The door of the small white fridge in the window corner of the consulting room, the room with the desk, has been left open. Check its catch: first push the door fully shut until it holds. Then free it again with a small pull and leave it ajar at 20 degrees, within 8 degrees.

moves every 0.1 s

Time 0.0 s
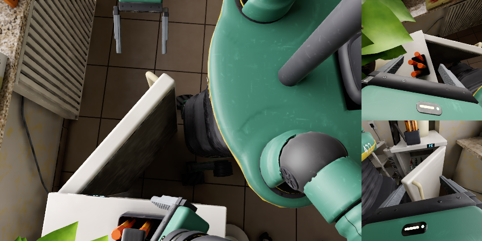C579 R474687333498544410400492498110e500583394 L482635226452588503551525582110e587588196

R501499500 L501499500
B496500500
B487500501
B474500502
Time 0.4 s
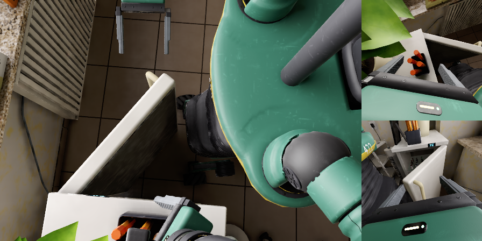C579 R477688333499544410400493498110e503583394 L485636226453588503551525582110e589588196

B462500503
B452500504
B445500505
B440499506
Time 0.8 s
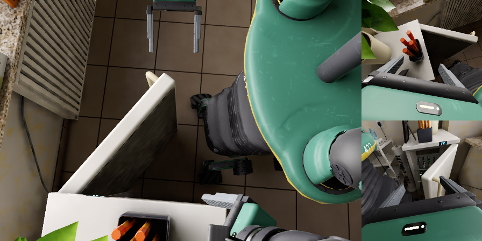C579 R499687334500544410400493497110e521583395 L509636227452588502550525583110e611588198

B438499506
L501498501 B438500505
B442500505
B449500505
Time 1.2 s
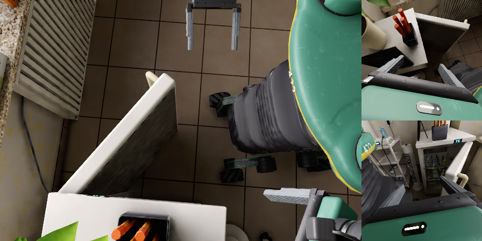C579 R525687336501544410400492495110e546583398 L537635229452588501548525584110e639588202

B459500504
B470500502
B482500501
hold
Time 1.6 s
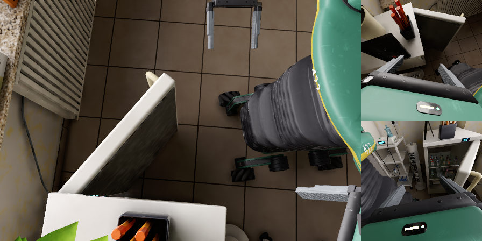C579 R536687337501544410400492495110e559583399 L549635230452588501548526584110e653588204

hold
hold
hold
hold
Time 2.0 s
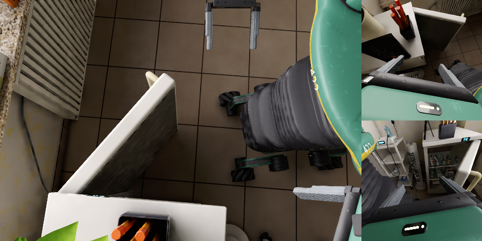C579 R535688337502544410400493494110e559583399 L548635230452588501548525584110e653588204

hold
hold
R493498498501502499460
R486496497503503499460
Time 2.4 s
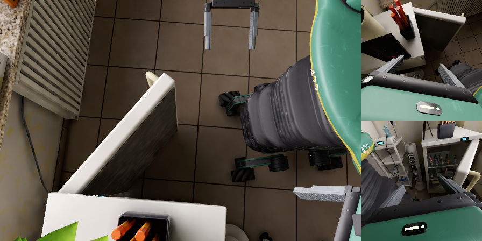C579 R534687336501545411400494496102e559583398 L548635230452588501548525584110e653588204

R478494495505505498460
R471493493507506498460
R464493491508508497460
R458493489509510497460
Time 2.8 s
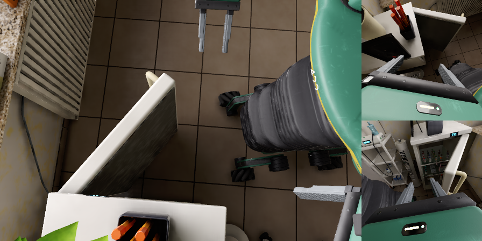C579 R520685333495554416400498505044e559579391 L548635230452588501548525584110e653588204

R453492488510511496460
R449492488512512496463
R447494487512512496500
R447495486512512496500
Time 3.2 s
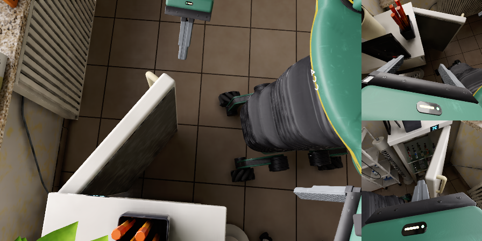C579 R499683327486567427402502520000e557575380 L548635230452588501548525584110e653588204

R447498486512512496500
R448501486512512497500
R449506486512512497500
R451511485512513497500
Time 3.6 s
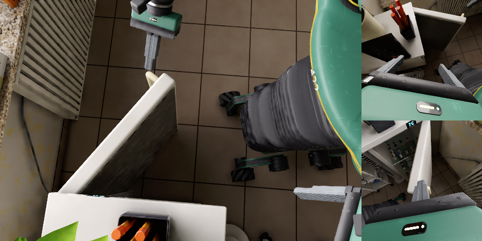C579 R477685320480579442407503536000e551578366 L548635230452588501548525584110e653588204

R456520484511513496500
R464528485511512497500
R477533488511510497500
R490534492509509498500
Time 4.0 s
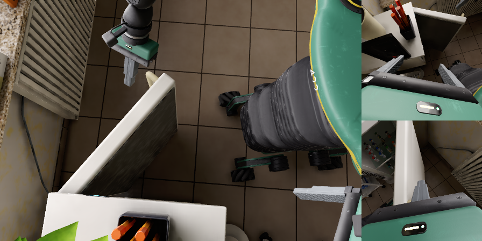C579 R464696314478588458414502550000e543589351 L548636230452588501548525584110e653588204

R499528496507507499500
R503521499505505499500
R503511501503503500500
hold
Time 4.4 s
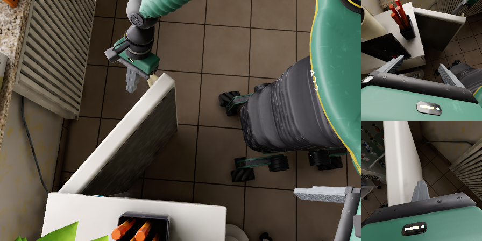C579 R465704313476591465417500556000e542594344 L548636230452588501548525584110e653588204

hold
hold
R501499500
hold
R502498501
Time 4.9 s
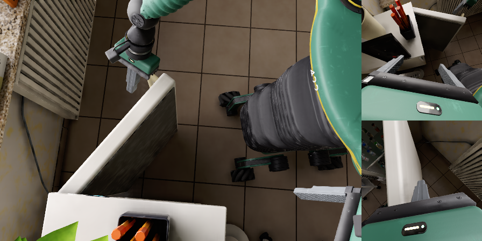C579 R465704313476591465417500556000e542594344 L548636230452588501548525584110e653588204

hold
hold
hold
Re499501503
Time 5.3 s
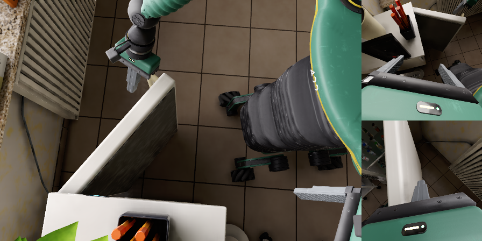C579 R465704313476591465417500556000e542593344 L548636230452588501548525584110e653588204

Re497501511
Re496501518
Re496501520
Re496502520
